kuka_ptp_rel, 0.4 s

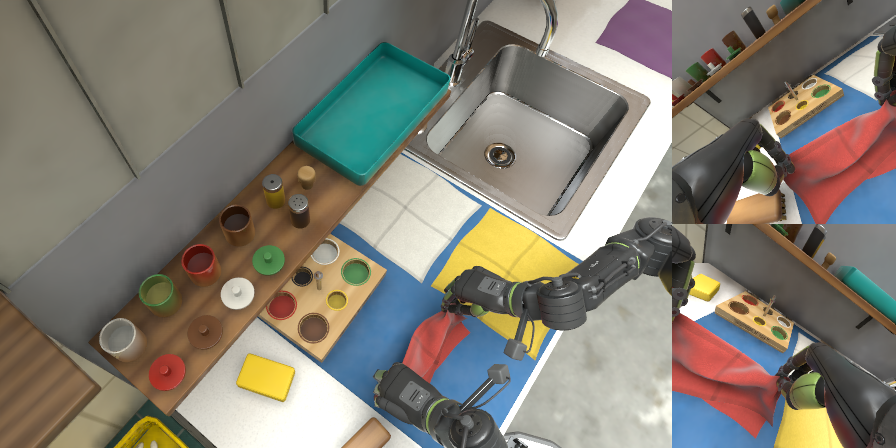R joints 56 39 -60 123 30 -88 69, 492 -110 89, 15 10 -98, 99 -1 15, 0, tips 19 53 119, 23 61 128, 5 46 121, -12 44 119, -27 50 109. L joints 99 36 -107 120 42 -71 98, 496 77 99, 15 -9 -98, -99 1 -15, 0, tips 10 -46 118, 20 -36 120, 3 -57 124, -13 -47 122, -27 -49 109. Torso joints 466. Base. Camera 471 293 1038, 29 -38 -88, -79 -61 0

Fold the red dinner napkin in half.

R: PTP_REL {A1 -0.40, A2 -1.57, A3 -0.79, A4 -6.91, A5 0.48, A6 4.20, A7 -2.68}
L: PTP_REL {A1 -1.51, A2 -1.93, A3 -1.95, A4 -6.72, A5 0.83, A6 5.05, A7 -2.08}
